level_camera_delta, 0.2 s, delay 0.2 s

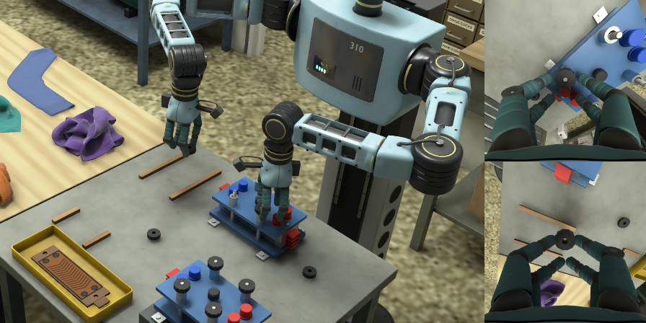R -51 980 1421, 0 100 0, -34 0 -94, 23, tips 19 -20 131, 19 19 131, -19 8 127, -19 -8 127. L 152 1013 1256, 0 100 0, -7 0 100, 35, tips 19 25 131, 19 -26 131, -19 -24 131, -19 24 131. Base. Camera 1125, 5 58 81, 100 -9 0

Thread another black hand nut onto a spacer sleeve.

R500500500500500500485t500508498i500486496m500500500r500500500 L489500515500375500499t500500500i500500500m500499500r500501500 B500500500
